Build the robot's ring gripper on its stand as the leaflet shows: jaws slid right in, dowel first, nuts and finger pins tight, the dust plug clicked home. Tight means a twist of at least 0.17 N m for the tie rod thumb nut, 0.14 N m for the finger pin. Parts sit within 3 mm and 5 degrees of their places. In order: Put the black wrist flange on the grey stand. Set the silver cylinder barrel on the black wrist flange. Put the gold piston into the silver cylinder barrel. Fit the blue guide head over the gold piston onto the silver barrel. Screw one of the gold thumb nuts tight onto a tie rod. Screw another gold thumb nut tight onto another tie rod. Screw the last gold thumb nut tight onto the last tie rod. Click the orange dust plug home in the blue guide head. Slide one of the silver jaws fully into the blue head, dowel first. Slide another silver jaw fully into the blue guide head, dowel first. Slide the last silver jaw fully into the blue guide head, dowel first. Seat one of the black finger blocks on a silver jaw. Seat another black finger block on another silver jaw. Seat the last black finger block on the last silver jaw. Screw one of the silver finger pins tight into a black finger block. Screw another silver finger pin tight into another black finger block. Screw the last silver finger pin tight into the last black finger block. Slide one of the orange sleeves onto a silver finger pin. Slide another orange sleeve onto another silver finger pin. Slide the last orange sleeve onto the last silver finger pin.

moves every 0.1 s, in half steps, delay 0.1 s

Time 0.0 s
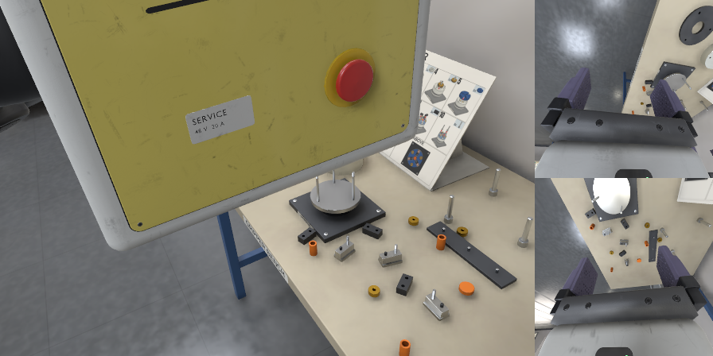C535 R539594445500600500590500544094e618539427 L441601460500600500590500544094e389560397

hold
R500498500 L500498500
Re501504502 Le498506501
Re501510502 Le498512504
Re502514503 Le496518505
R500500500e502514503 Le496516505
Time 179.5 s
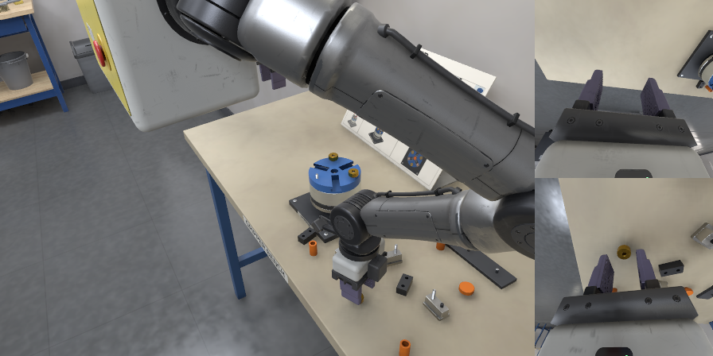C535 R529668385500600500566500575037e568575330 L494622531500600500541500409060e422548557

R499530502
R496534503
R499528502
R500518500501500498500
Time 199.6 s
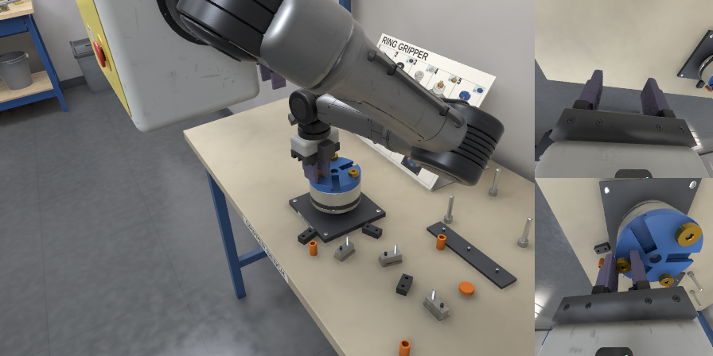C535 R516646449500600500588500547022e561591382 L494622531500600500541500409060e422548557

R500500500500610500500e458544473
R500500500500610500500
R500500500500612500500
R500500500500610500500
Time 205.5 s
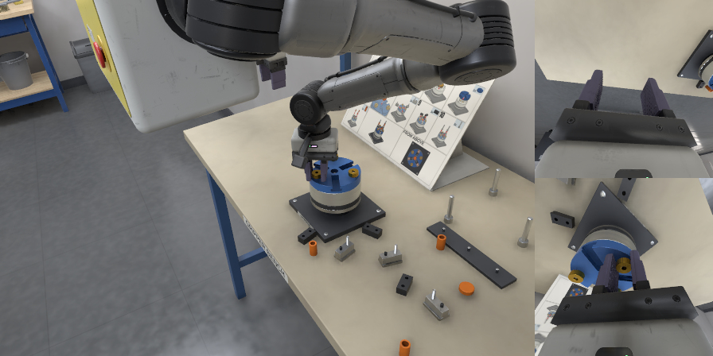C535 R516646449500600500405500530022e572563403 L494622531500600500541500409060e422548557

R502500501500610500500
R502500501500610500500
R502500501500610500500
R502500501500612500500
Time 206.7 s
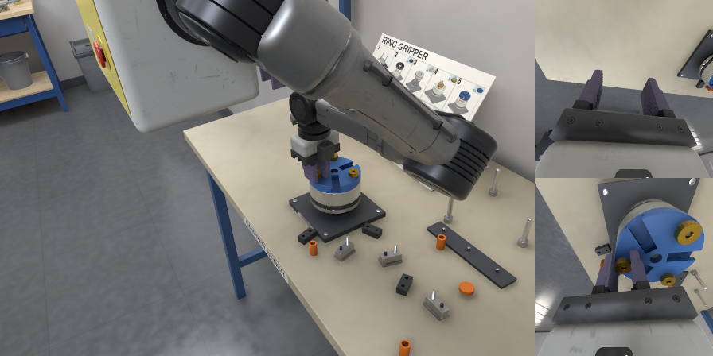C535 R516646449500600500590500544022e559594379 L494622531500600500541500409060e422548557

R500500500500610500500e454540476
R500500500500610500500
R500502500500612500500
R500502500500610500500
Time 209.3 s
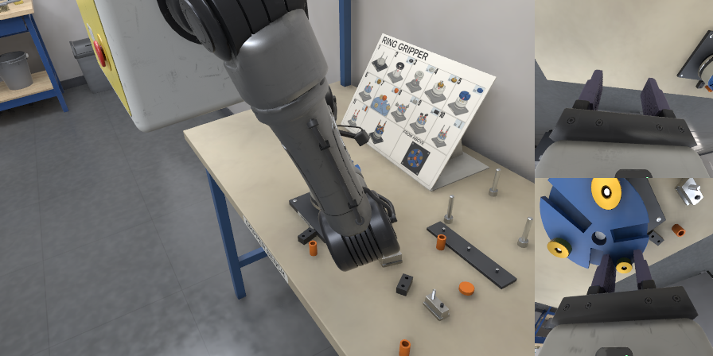C535 R516646449501600500506500400031e528615370 L494622531500600500541500409060e422548557

R500500500499386502500
R500500500499386502500e572458517
R500500500500388500500
R502500501500388500500
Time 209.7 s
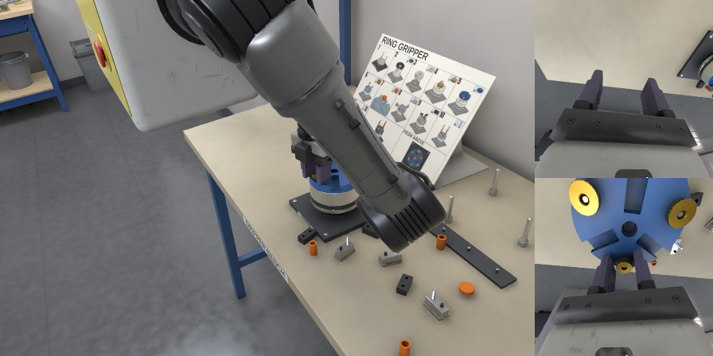C535 R516646449500600500577500436031e543607372 L494622531500600500541500409060e422548557

R500500500499386502500
R500498500499386502500
R500498500500386500500
R500500500500388500500e547448531
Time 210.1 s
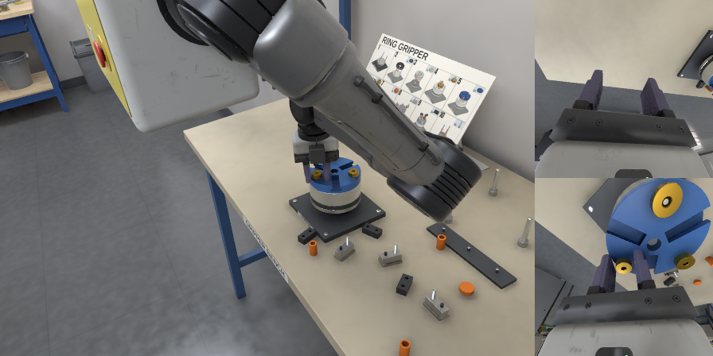C535 R516646449500600500599500512031e555598377 L494622531500600500541500409060e422548557

R500500500499388502500
R502498501499388502500
R500500500500386500500
R500500500500386500500
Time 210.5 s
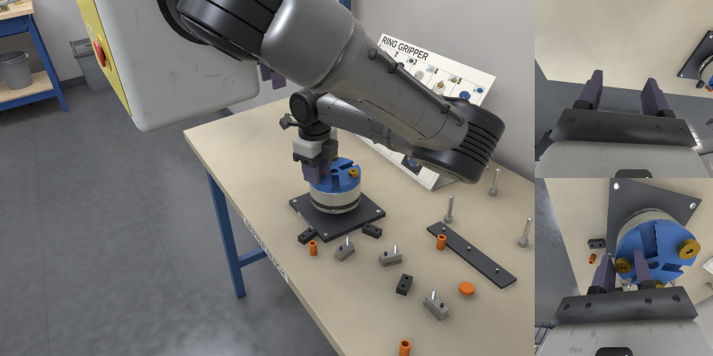C535 R516646449500600500559500580031e564588384 L495622531500600500541500409060e422548557

R500498500500386500500
R500498500500386500500
R500500500500386500500
R499500502499386502500
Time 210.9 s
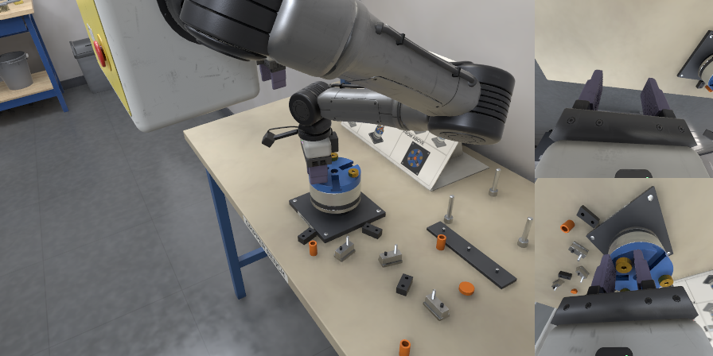C535 R516646449500600500481500598031e569577391 L494622531500600500541500409060e422548557

R500500500499388502500
R500498500500388500500
R500498500500386500500
R499500502500386500500
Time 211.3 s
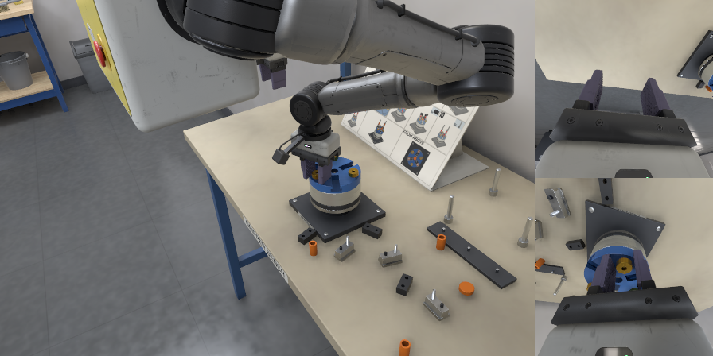C535 R516646449500600500416500554031e572567400 L494622531500600500541500409060e422548557

R500500500500386500500
R500500500500394500469
R500498500500434500500
R502500501500476500500
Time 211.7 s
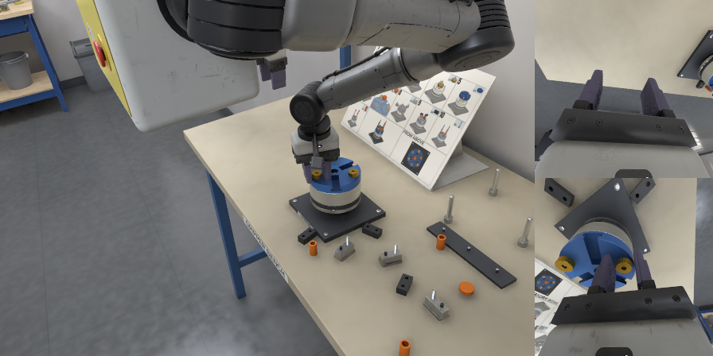C535 R516646449500600500403500477031e572556409 L494622531500600500541500409060e422548557

hold
R500500500
hold
R500498500500500500500
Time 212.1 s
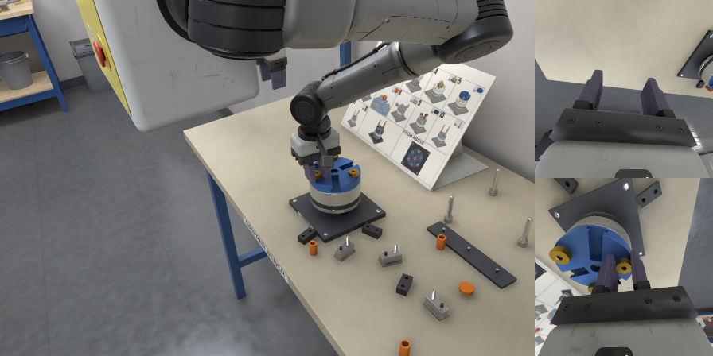C535 R516646449500600500406500466022e572554410 L494622531500600500541500409060e422548557

hold
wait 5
R500496500500544500500
R500496500500588500500
R500496500500608500500
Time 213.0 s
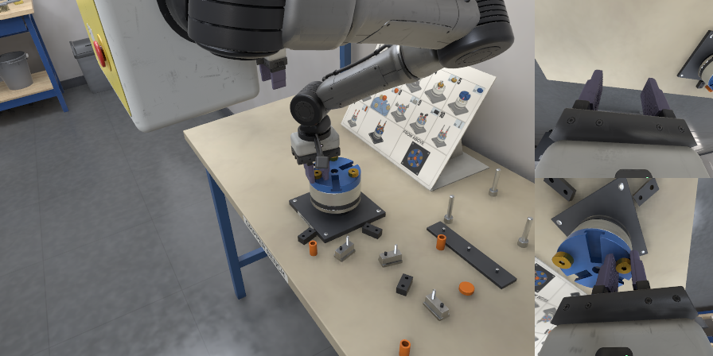C535 R516646449500600500401500486021e572556409 L494622531500600500541500409060e422548557

R500496500500608500500
R500496500500610500500
R500496500500612500500
R502496501500612500500
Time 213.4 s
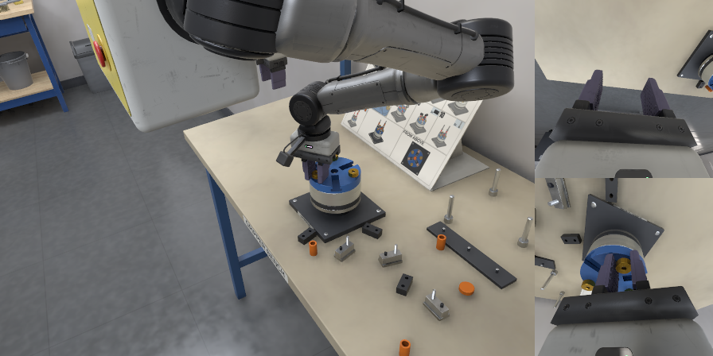C535 R516646449500600500420500560021e572566400 L494622531500600500541500409060e422548557

R502496501500610500500
R502496501500610500500
R502496501500610500500e485544465
R502496501500612500500
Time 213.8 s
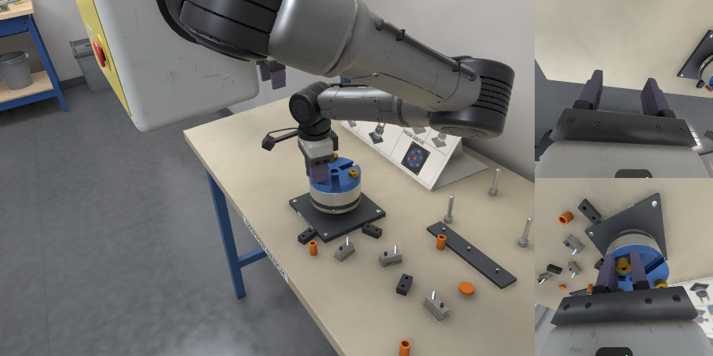C535 R516646449500600500487500599021e569577392 L494622531500600500541500409060e422548557

R500496500500610500500
R500496500500610500500
R500496500500610500500
R500496500500610500500
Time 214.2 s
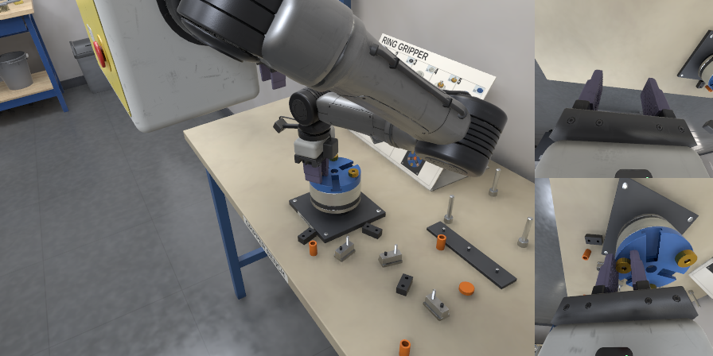C535 R516646449500600500562500579021e564587384 L494622531500600500541500409060e422548557

R500496500500610500500
R500496500500610500500
R500496500500610500500e458542473
R500496500500610500500
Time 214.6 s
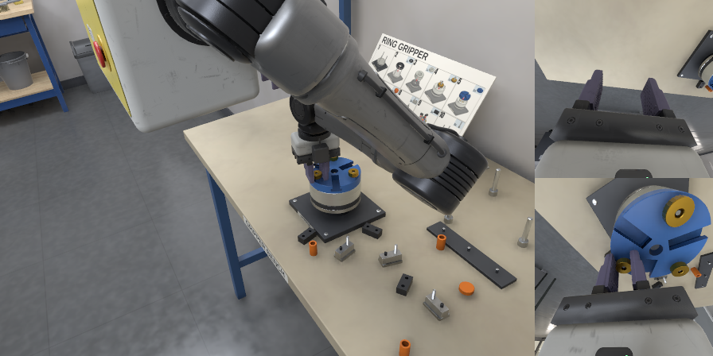C535 R516646449500600500599500511021e556597378 L494622531500600500541500409060e422548557

R500496500500612500500
R500496500500612500500
R500496500500610500500e444538482
R500498500500610500500
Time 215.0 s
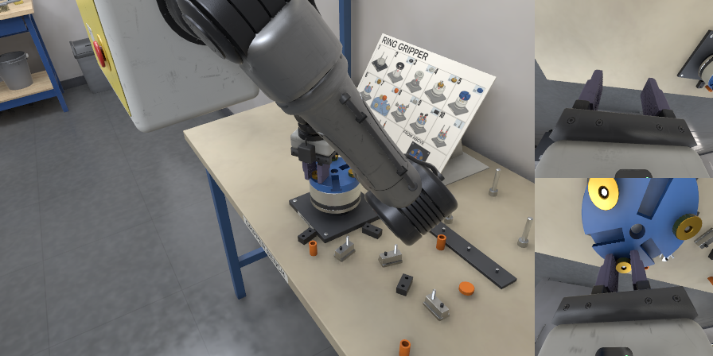C535 R516646449500600500577500437022e545606373 L494622531500600500541500409060e422548557

R500498500501612498500
R500500500500612500500
R500500500500612500500e428530492
R500500500500612500500
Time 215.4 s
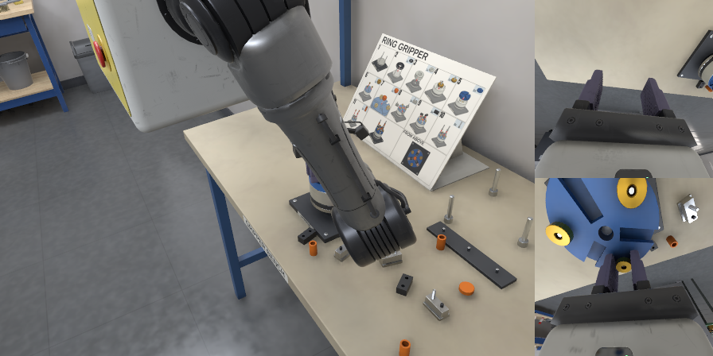C535 R516646449500600500509500400022e531614370 L494622531500600500541500409060e422548557

R498500499501604498510
R497500501501568498508
R497500501500528500500
hold
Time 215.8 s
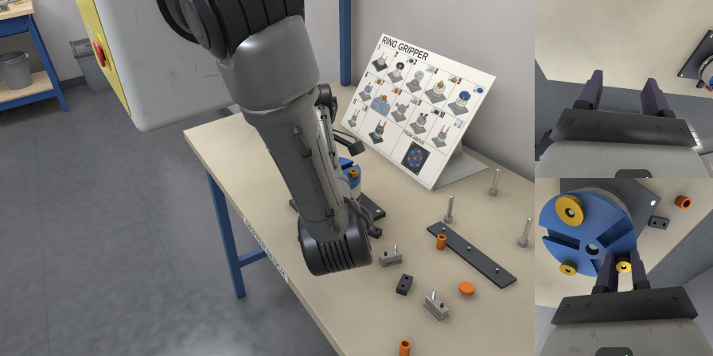C535 R516646449500600500451500413023e517618369 L494622531500600500541500409060e422548557

R500502500500500500500
hold
R500500500
hold
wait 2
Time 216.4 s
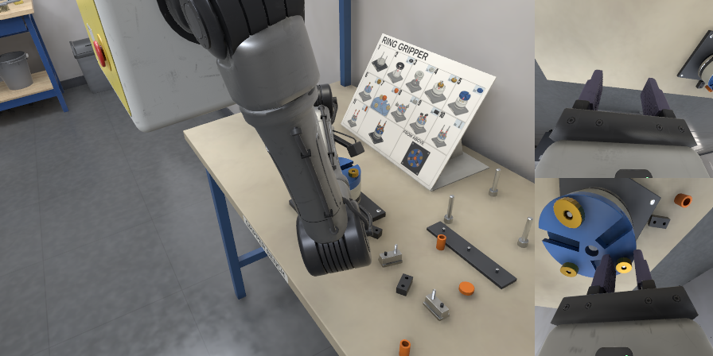C535 R516646449500600500451500413031e516618369 L494622531500600500541500409060e422548557

hold
hold
hold
R500502500
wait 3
R500494500500464500500e533492501
R500490500500426500500
